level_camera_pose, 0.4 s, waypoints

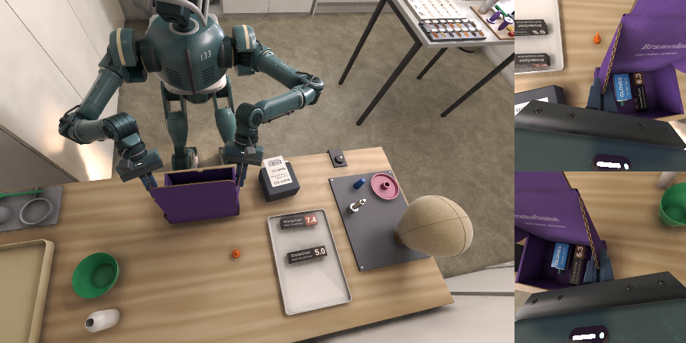R -240 691 261, 30 78 -55, -88 0 -48, 2. L 9 690 305, -9 78 -62, -99 0 14, 2. Base. Camera 853, 8 89 44, 100 -9 0
R440673315530578445412500452002 L502673326491578438401500514002 B500500500

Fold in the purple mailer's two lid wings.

R443673317514577438402501479000 L498673327509578438401500486000
